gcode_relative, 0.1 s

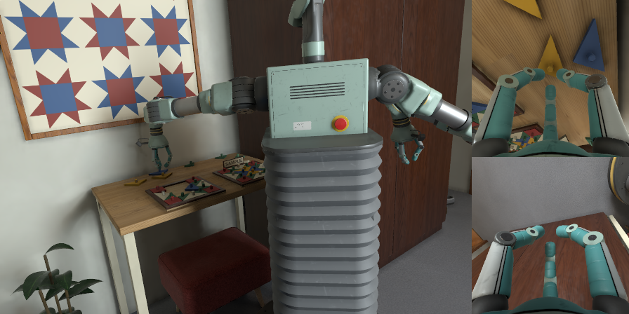R 320 -384 72, 14 -25 -96, 16 96 -23, 22, tips 0 -19 146, 16 9 146, -16 9 146. L 405 693 66, 0 0 -100, 69 73 0, 22, tips 0 19 146, 16 -9 146, -17 -9 146. Base. Camera -988 84 462, 95 17 -26, 15 -99 -9

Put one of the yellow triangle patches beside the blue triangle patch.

T1 G91 G1 X0.0 Y0.0 Z0.0 A0.0 B0.0 C0.0 S22.0
T2 G91 G1 X0.5 Y0.0 Z-4.3 A0.0 B0.0 C0.0 S21.6
